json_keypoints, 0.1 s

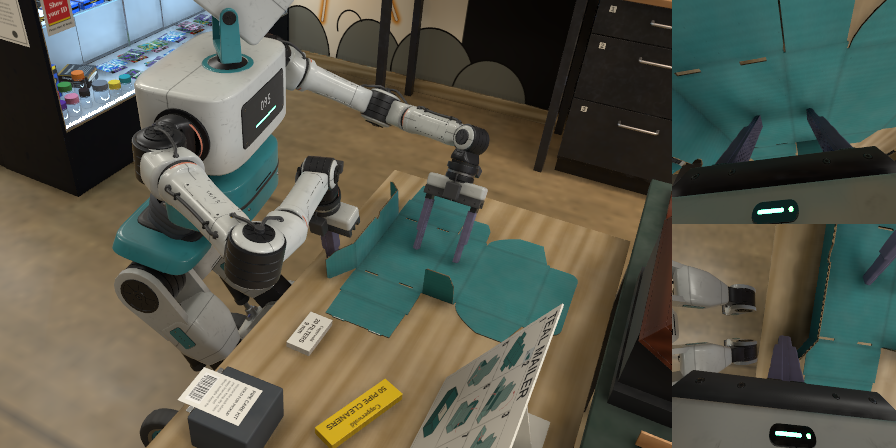R 318 -45 30, 5 25 -97, 99 -16 1, 0. L 528 71 19, -8 -51 -86, 99 -16 0, 83. Base. Camera 647 -1099 939, -24 77 -60, 95 32 4
{"right": {"points": [311.8, -75.1, 146.1, 307.9, -43.0, 30.2, 327.6, -46.2, 30.3]}, "left": {"points": [537.8, 131.7, 121.9, 578.9, 62.3, 19.1, 477.1, 79.1, 19.0]}, "base": [0.0, 0.0, 0.000]}

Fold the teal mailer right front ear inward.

{"right": {"points": [321.6, -104.1, 145.8, 296.8, -68.5, 30.0, 356.0, -77.9, 29.9]}, "left": {"points": [536.4, 131.5, 108.0, 577.7, 63.6, 4.2, 475.4, 80.5, 4.3]}}
